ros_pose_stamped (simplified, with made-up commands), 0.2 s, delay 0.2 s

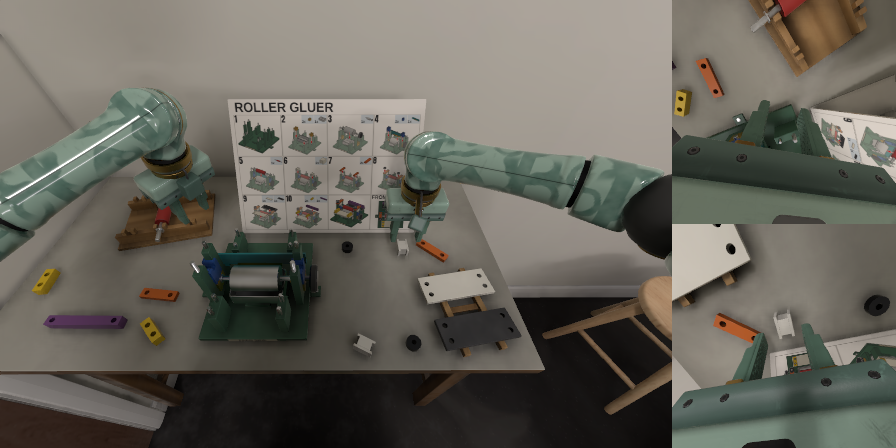R 555 -155 55, 0 0 -100, 0 100 0, 44. L 556 284 135, 11 13 -99, 82 -57 2, 36. Base. Head 0 49. Camera 167 0 535, 66 0 -75, 0 -100 0
right_pose: {position: {x: 0.5548, y: -0.1552, z: 0.0548}, orientation: {x: 0.002, y: 1.000, z: -0.002, w: 0.001}}
right_gripper: {position: 0.0444}
left_pose: {position: {x: 0.5559, y: 0.2836, z: 0.1345}, orientation: {x: -0.882, y: -0.463, z: -0.079, w: 0.032}}
left_gripper: {position: 0.0365}
base: {forward: 0.0000, left: 0.0000, turn_left: 0.000}
head: {pan: -0.002, tilt: 0.849}

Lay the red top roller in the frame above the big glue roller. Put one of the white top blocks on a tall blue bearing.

right_pose: {position: {x: 0.5548, y: -0.1553, z: 0.0547}, orientation: {x: 0.002, y: 1.000, z: -0.002, w: 0.001}}
left_pose: {position: {x: 0.6013, y: 0.3537, z: 0.1199}, orientation: {x: -0.953, y: -0.283, z: -0.102, w: 0.018}}
left_gripper: {position: 0.0475}
